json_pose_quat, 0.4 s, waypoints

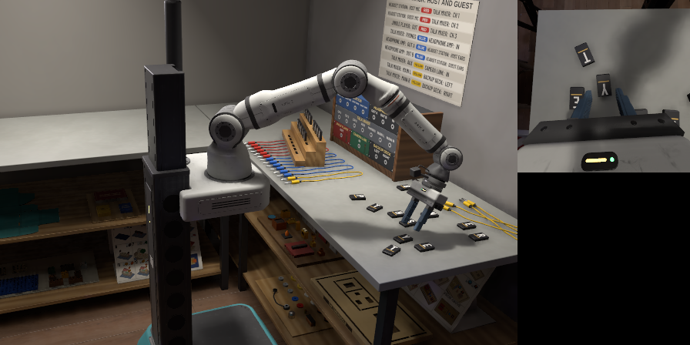R 512 -377 54, -46 -3 -89, -8 100 1, 44. Base. Camera -491 -1542 796, 36 85 -38, 92 -38 3
{"arm": {"position": [0.512, -0.377, 0.054], "rotation": [0.236, 0.039, -0.971, 0.006], "gripper": 0.044}, "base": [0.000, 0.000, 0.000]}

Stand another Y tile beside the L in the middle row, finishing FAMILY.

{"arm": {"position": [0.503, -0.376, 0.015], "rotation": [0.239, 0.051, -0.970, 0.010]}}
